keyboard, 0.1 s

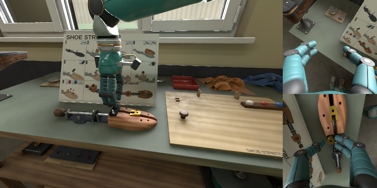R -83 179 306, 0 100 -1, -20 -1 -98, 25, tips 0 -22 145, 12 21 147, -12 20 147. L -395 -7 264, -23 79 58, 93 0 37, 69, tips 0 44 145, 12 -43 147, -12 -43 147. Base. Head -7 28. Camera 253, 0 46 89, 100 0 0

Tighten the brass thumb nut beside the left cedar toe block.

R> q11 x1
